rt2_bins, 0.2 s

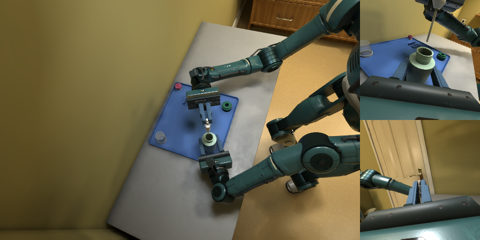R 569 -62 232, 16 95 26, 99 -16 0, 8. L 568 -53 63, -8 -97 -22, -100 8 0, 53. Base. Camera 648 237 886, 0 -44 -90, -96 26 -13

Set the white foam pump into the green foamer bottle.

0 127 129 126 128 128 128 254 128 128 128 128 128 128 152 128 128 128
